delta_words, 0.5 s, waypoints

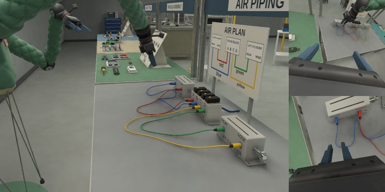R 48 270 1336, 30 94 15, 18 9 -98, 28. L -352 115 1519, 79 53 -29, -26 -13 -96, 110. Camera 434, 0 32 95, 100 0 0

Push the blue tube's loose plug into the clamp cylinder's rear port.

R left 2 tipaway 0 L right 0
